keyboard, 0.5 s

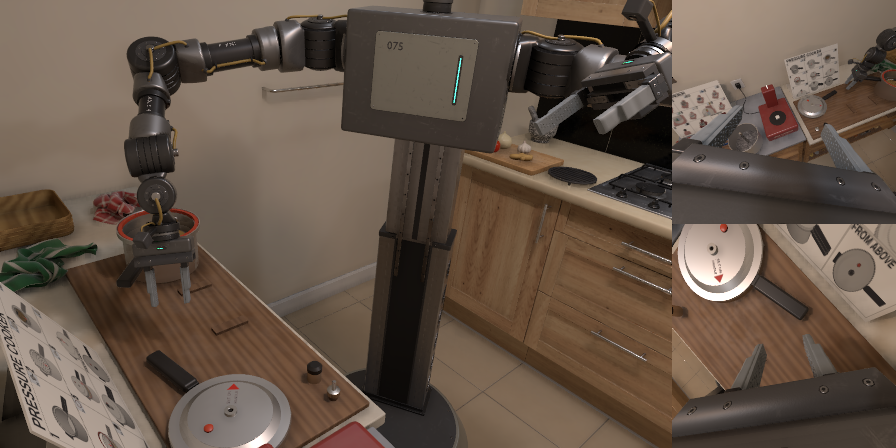R -302 606 846, 13 93 -33, -99 8 -15, 52. L 318 163 651, -79 51 -33, -20 30 93, 110. Base. Camera 1584, 2 45 89, 100 -5 0

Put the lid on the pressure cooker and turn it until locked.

R> d18 f12 s46 k6 q19 l2
